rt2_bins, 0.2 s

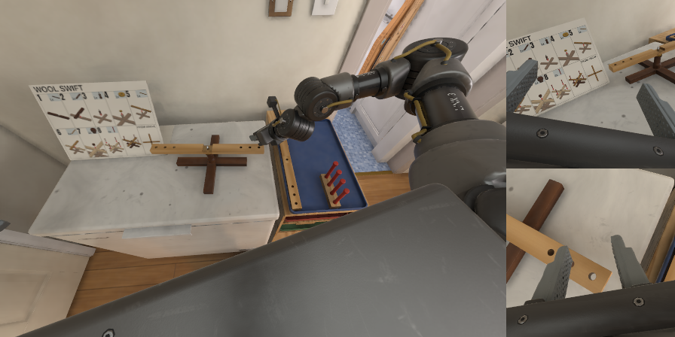R 545 -188 1010, 66 25 -71, 35 -94 0, 45. L 410 480 1144, 77 -63 -8, -61 -68 -41, 110. Base. Head -19 57. Camera 116 -22 1484, 52 -18 -84, -32 -95 0

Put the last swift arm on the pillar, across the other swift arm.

0 121 102 119 129 128 98 152 128 128 128 128 128 128 0 128 128 128 128 128
